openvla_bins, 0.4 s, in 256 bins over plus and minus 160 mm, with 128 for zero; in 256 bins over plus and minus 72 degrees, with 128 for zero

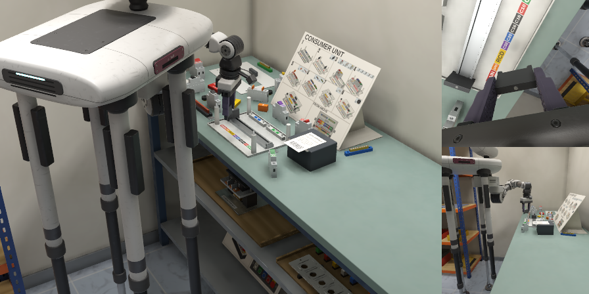R 26 -132 2155, -3 85 52, -35 48 -81, 49. Base. Camera 1077, -3 -87 -50

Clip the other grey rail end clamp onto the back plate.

191 146 97 131 165 150 94 128 128 128
